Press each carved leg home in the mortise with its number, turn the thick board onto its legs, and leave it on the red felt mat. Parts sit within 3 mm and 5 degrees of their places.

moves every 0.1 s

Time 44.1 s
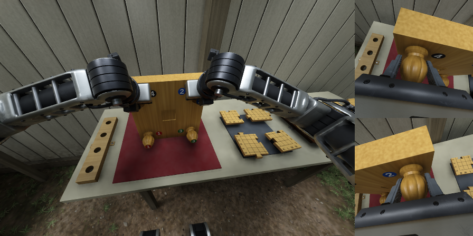C543 R523564349490571570599500513060e594552304 L470564341490570570599501514072e407544290

R499502501499500499540 L500502500500500499535
R501500501500500500518 L501500499500500500500
hold
hold
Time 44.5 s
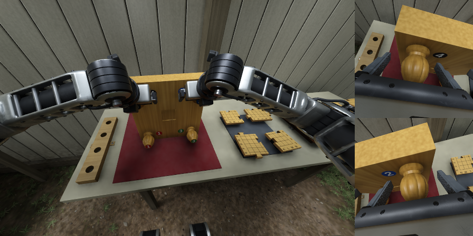C543 R523565349491571570599500514108e595553304 L470565341490571570599500514107e407544289

R502498494499500500500 L500494495499499497500
R505497483496500500500e506493499 L501485486498499493500e493487497
R512504473490500501500e515489494 L498480480497496484500e483484490
R520521468483500502500e524496486 L494479479494493473500
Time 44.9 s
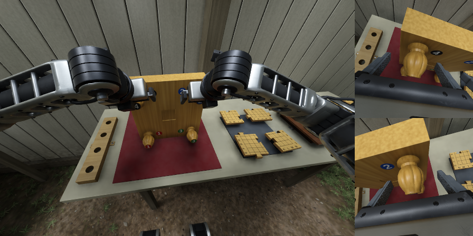C543 R525565342490576565599501514108e598550303 L470559336497573568598488517107e403540287

R529532470478503504500e531504477 L487484480491490467500
R537532475474508506500 L480489482489487466500
R540526486473513508500 L473496486488483467500
R538520499473518510500 L467505491486481469500
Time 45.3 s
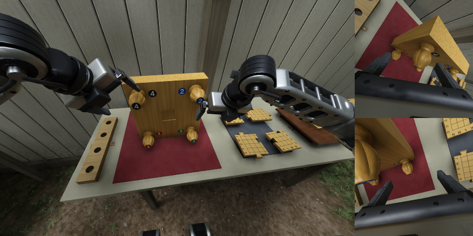C543 R540578332487593535599514500108e611552291 L462554328523578559576448539107e389544272

R532515510474522512500 L465513498483481471500
R523511519475524512500 L467519505481482473500
R515509526476525513500 L475523514479483473500
R509507529477525514500 L486526524477485473500
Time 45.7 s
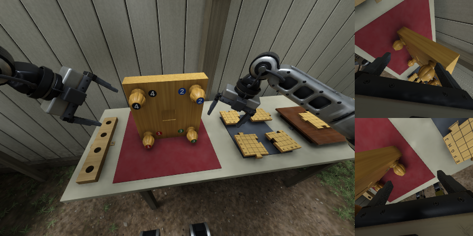C543 R551584339475597504588524459108e613553289 L448562330542578545535440572107e381548256

R503506530478525516500 L497528532477487473500
R497506530480525517500 L506530536477488473500
R489506530481525518500 L514532535476489473500
R481505529482525520500 L523534531475491473500
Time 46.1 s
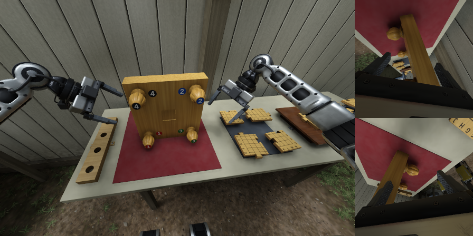C543 R550586352449586489558524422108e606556294 L450575345567569528498464593107e389557265

R473504526483524521500 L530533523476494475500
R467504522482523522500 L534529513479497477500
R461504513481519521500 L532523506486499483500
R458503503481514519500 L526517504493499491500
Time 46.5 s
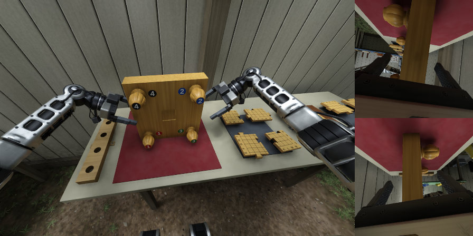C543 R536588361422561489522512403108e597563298 L464587351586549513486497599107e401568274

R461504497485508515500 L517510502497499497500
R470507495492503508500 L507505501
R482506497497501503500 L502501500
R493503499
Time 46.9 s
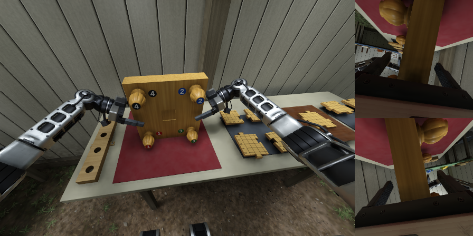C543 R522590360413547488514500401108e591569298 L468590352587547513486500599107e404570275

R499501499
hold
hold
R500500500500500500460 L499500500500501500460
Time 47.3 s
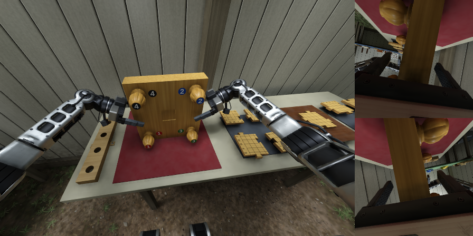C543 R522590360413547488514500401108e591569298 L468590352587547513486500599107e404570275

R500500500500500500460 L500500500500500500460
R500500500500500500460 L500500500500500500460
R500500500500500500460 L500500500500500500460
R500500500500500500490 L500500500500500500460
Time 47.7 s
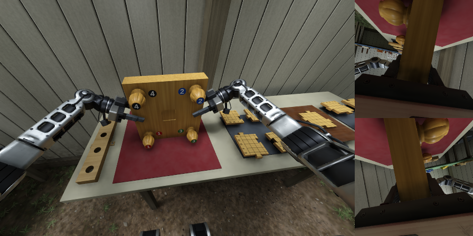C543 R522590360413547487514500401055e591569298 L468590352587547513486500599054e404570275

R500500500500500500490 L501500499500500500490
R500496500501500500490 L500496499501500500490
R500488500503500500500 L500488500504500500490
R499484501508500501500 L499484500509500501500
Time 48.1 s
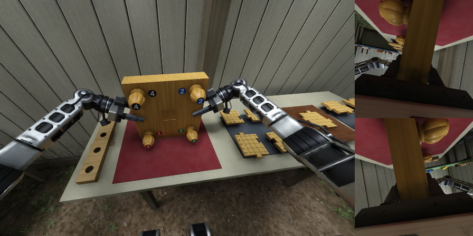C543 R522589359413547489514503401055e592569297 L468589352587547514486497599055e403569274

R498485502514500502500 L498485501514500502500
R498489501517500502500 L497489501517501503500
R498493501518501503500 L496493501519501503500
R498494501518500502500 L496494501519501503500
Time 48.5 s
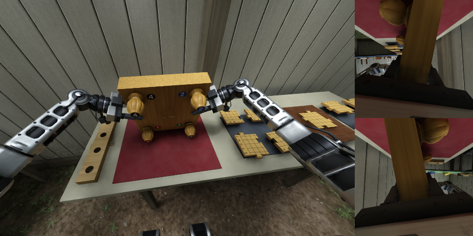C543 R521587360411545501513530405055e596571293 L467586353585545526487470594055e400570270

R498495501518500502500 L496495500518500503500
R498495501518500502500 L496495501518501503500
R498496500518500502500 L497496500518501503500
R498496500518500502500 L497496500519500503500
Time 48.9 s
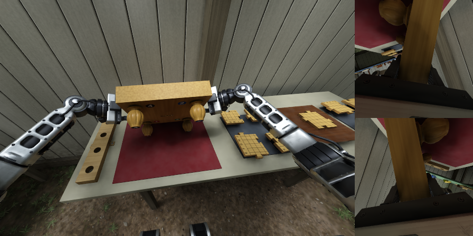C543 R519586361409539514512556418055e598575289 L466586354584539538488444582055e399573265

R498497500518500502500 L497496500519500503500
R498498500518500502500 L496498500519501503500
R498500500518500502500 L496499500518500503500
R498502500517500502500 L497501500518500503500
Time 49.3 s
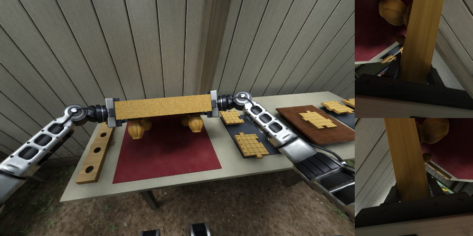C543 R518587362408530524509577437055e598580284 L464586355582530548491423563055e399578260

R498503500518500502500 L497502500518500503500
R498505500518500502500 L497505500519500503500
R497507500518500502500e488518488 L496507500519500503500
R498509500518501502500e485519488 L497508500519500503500
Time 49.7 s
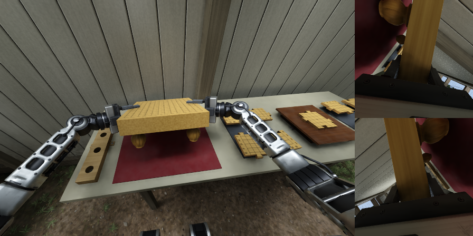C543 R517590363407519531506592462055e594586279 L463590355582518555495408538055e402584255

R498510499518501502500e485516488 L497510500519500503500
R499511500518500502500e485513490 L498511500519500503500
R499513499518500502500e484513491 L499513500519499503500
R500514499516501502500e485511493 L500513499516499503500
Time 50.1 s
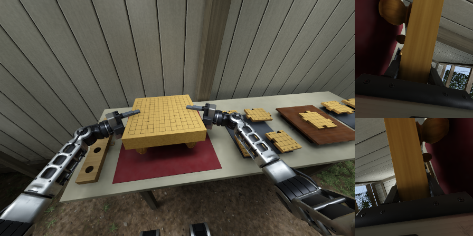C543 R516597363406505534502599489055e586593274 L462597355582505558499401511055e411592252

R500513499512501501500e487508495 L500513499513499502500
R500511499508501500500e490505498 L500511499509499501500
R500511499e494503498 L500511499
R500507499e498501499 L500506499
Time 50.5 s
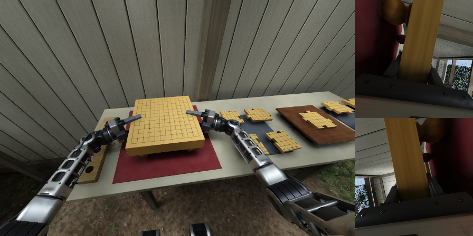C543 R516603363406501534500600499055e581596273 L462603355582500558500400501055e417596251

Re500500499
R500500499
L500499500
hold
R500502500500500500540 L500501500500499500540
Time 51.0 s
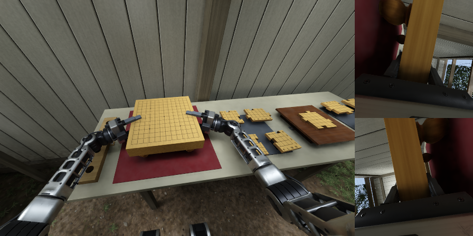C543 R516603363406500534500600500055e581596273 L462603356582500558500400500055e417596252

R500501500500500500540 L500501500500499500540
R500502499499500500540 L500503499500499501538
R500503499499501499515
L500502499499500500500
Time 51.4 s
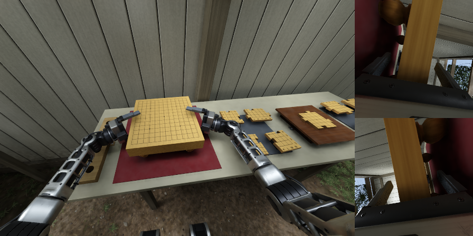C543 R516603363406500535500600500108e581597273 L462603356581500559500400499107e418596252

R500501500500500500500
R506499498 L495499497
R516496494 L486496490
R526494490 L478494483
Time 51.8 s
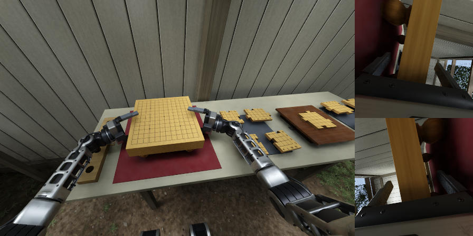C543 R519603362406500535500600500108e583596272 L460602354581500559500400500107e416596250

R533491488 L472492479
R533484485 L472484477
R530474483 L476474476
R523469483498500496500 L483469477498500503500
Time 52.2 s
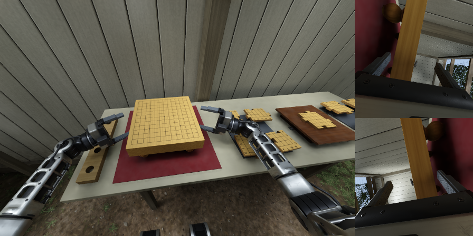C543 R533596356406501535501600500108e594595265 L448596344581500559500400500107e407593240

R514471483496500490500 L491471480494500509500
R507475483495499486500 L498474483492501512500e466471488
R503479485495499485500 L501478485491501513500
R502483488495500487500 L501483488491500511500
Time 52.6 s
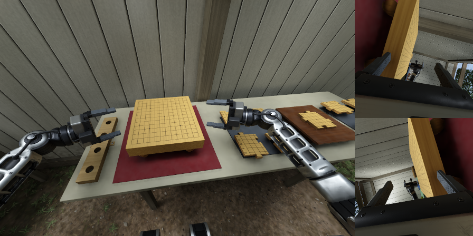C543 R537584348408521534520598493108e609584262 L446584336580520557517402511107e392580234

R502487491496500490500 L500487490493500509500
R501492494497500494500 L500492494496500505500
hold
R500499500
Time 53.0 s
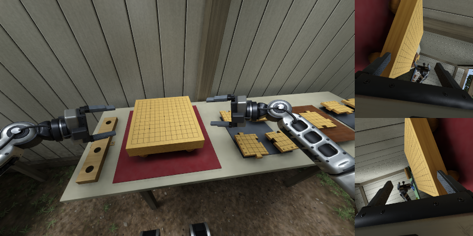C543 R537581346411532533529595488108e615578263 L446580333577531556525405518107e386572233

hold
hold
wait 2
L500500500500500501500
hold
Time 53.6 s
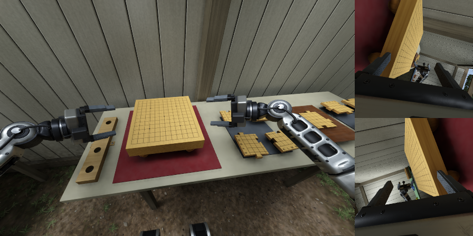C543 R538581346411531533529595489108e615578263 L446580333577531556525405518107e386572233

L500500500500500500500
hold
hold
hold
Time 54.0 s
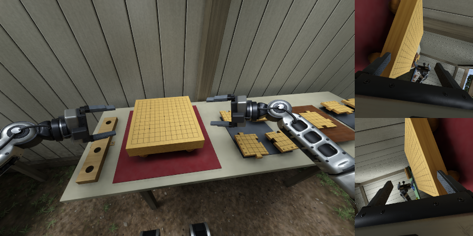C543 R538581346411531533529595489108e615578263 L446580333577531556525405518107e386572233

hold
hold
hold
hold
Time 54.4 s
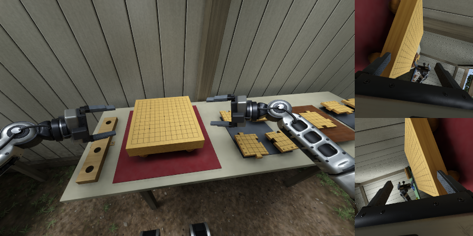C543 R537581346411531533529595489108e615578263 L446580333577531556525405518107e386572233

done
